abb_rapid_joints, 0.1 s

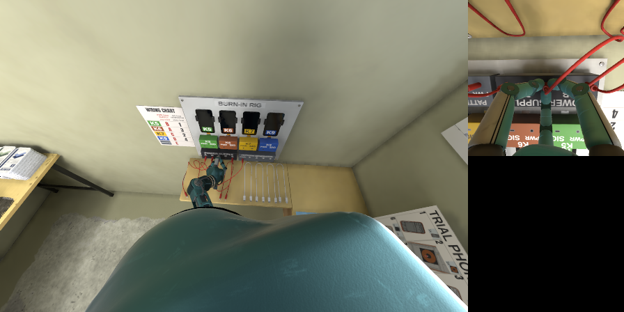R joints 3 4 80 -58 -73 9, 528 -185 102, 78 -55 -30, 62 62 49, 7, tips 0 -12 152, 10 6 151, -9 5 150. Torso joints 774. Base. Head -30 57. Camera 91 -35 855, 47 -27 -84, -49 -87 0
MoveAbsJ [2.6,3.5,80.1,-57.6,-72.8,9.1], vmax, fine, tool0;
g_MoveTo 6.8;
Set_thumb [0.0,-12.1,151.7];
Set_index [10.4,6.0,151.3];
Set_middle [-9.5,5.5,149.6];
Set_torso [773.6];
Set_base [0.0,0.0,0.0];
Set_head [-29.6,57.3];

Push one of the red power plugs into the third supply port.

MoveAbsJ [2.2,2.9,81.1,-57.5,-73.4,8.9], vmax, fine, tool0;
g_MoveTo 22.1;
Set_thumb [0.0,-20.2,152.7];
Set_index [17.4,10.0,152.3];
Set_middle [-17.5,10.5,152.6];
Set_base [0.1,0.0,0.0];
